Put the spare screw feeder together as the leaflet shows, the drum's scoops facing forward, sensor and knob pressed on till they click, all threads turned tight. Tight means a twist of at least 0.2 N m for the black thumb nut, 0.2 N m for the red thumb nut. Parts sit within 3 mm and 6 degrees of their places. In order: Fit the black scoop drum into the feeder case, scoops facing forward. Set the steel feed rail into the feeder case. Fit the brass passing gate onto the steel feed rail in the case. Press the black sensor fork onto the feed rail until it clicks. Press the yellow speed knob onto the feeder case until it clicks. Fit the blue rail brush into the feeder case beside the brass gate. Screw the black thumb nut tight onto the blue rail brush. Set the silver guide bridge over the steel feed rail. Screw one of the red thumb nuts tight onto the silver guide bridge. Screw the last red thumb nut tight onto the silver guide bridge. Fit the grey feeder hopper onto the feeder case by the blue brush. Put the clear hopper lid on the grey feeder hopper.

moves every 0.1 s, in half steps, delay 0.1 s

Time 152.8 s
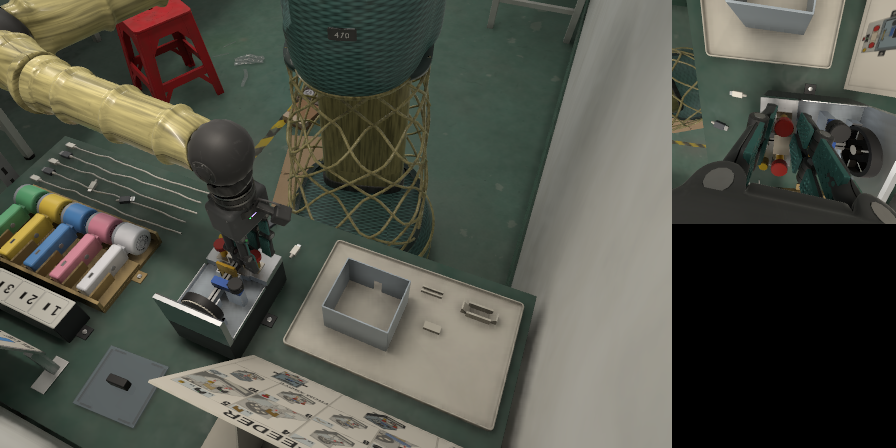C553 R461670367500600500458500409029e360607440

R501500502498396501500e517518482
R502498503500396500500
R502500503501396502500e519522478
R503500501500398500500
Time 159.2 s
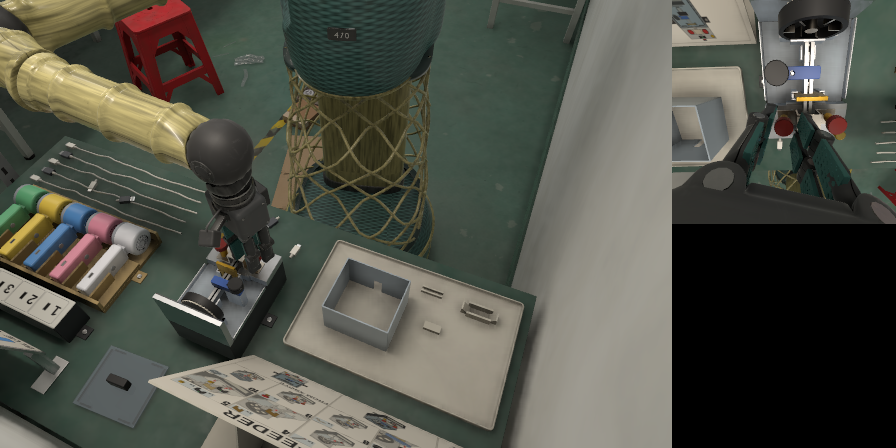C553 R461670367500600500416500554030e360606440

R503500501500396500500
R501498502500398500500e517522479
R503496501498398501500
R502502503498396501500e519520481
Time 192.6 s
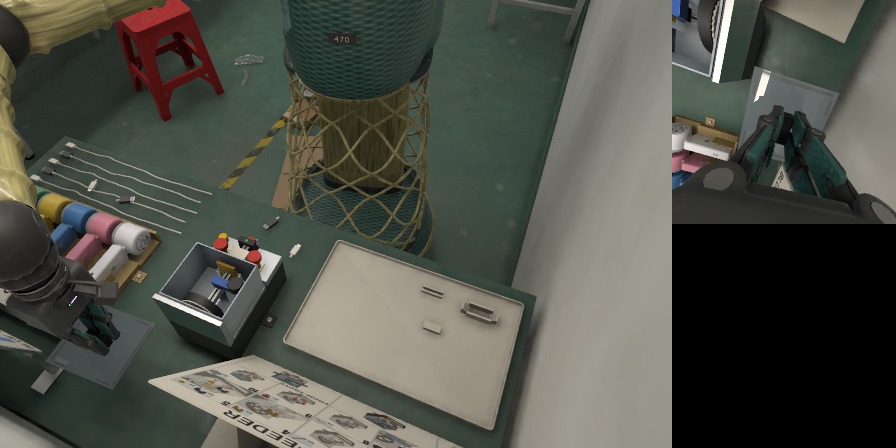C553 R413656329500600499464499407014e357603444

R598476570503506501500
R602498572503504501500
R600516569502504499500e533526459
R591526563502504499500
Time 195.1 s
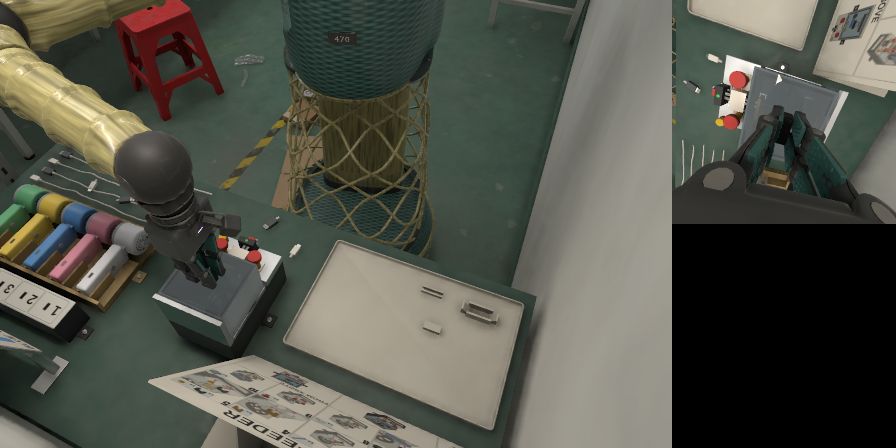C553 R445661353500600501458501409014e358605443

R501500502
hold
R501502502498500501512
hold
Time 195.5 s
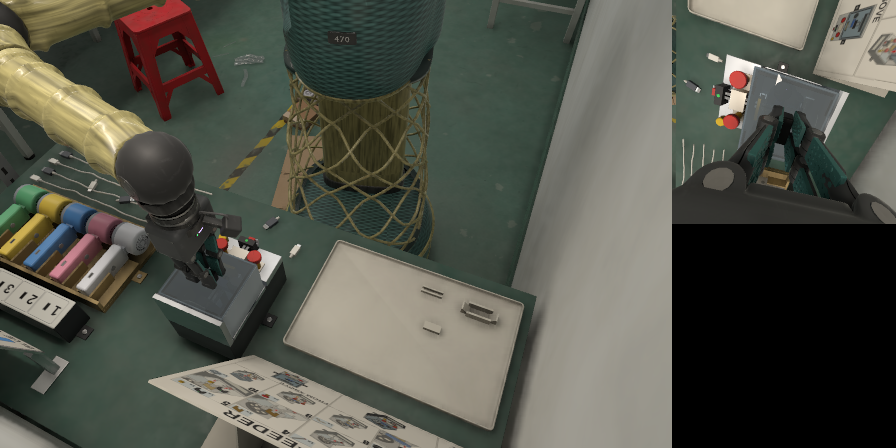C553 R445661353500600501458500409014e358605443

hold
hold
hold
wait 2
R504478502
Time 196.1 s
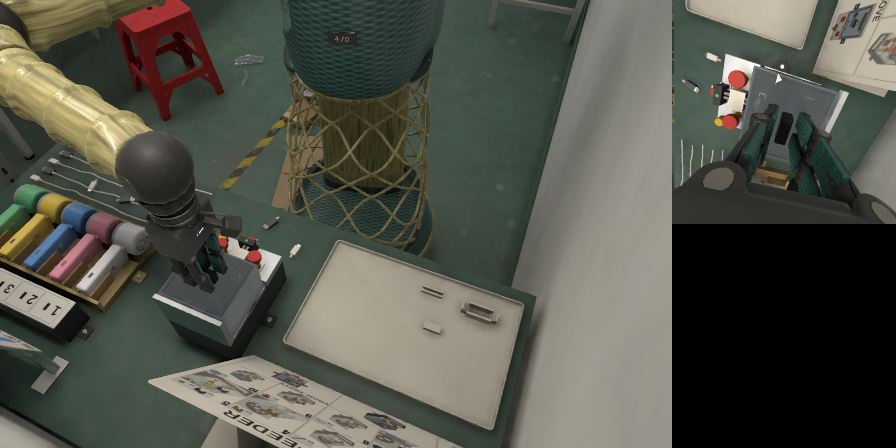C553 R445661353500600500458500409026e358605443

R502454503e528502470
R502426503e526490474
R501416502e529482471
R503422501
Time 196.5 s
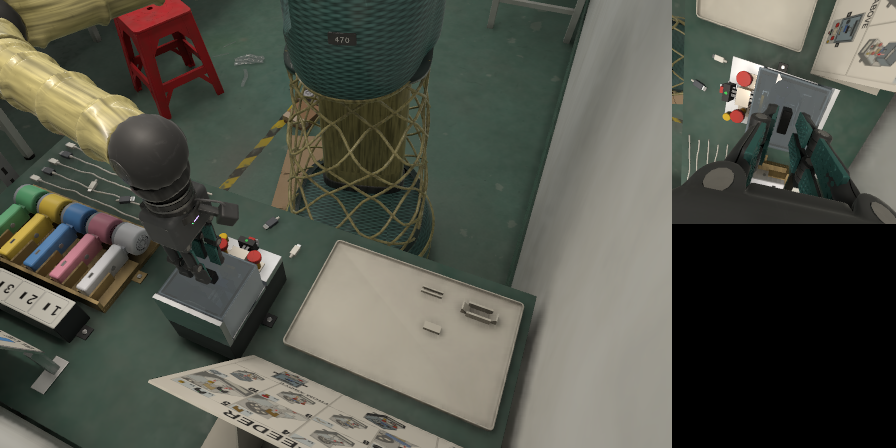C553 R445650353500600500459500409026e358599443

R503444501
R503470501
hold
hold
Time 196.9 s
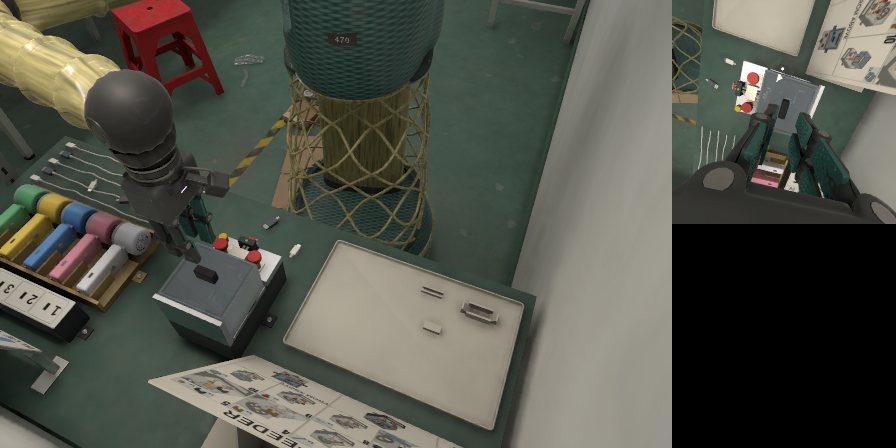C553 R445640353500600500459500409026e359595443

hold
hold
hold
hold
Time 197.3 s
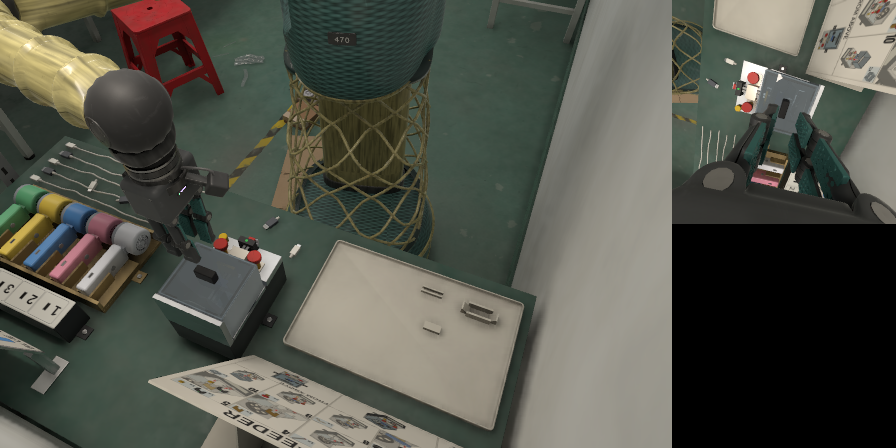C553 R445640353500600500459500409026e359595443

hold
hold
hold
hold
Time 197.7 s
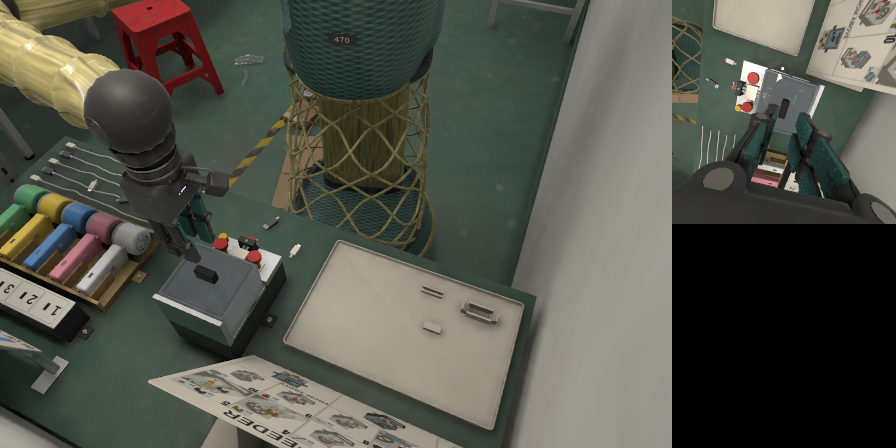C553 R445640353500600500459500409026e359596443

done
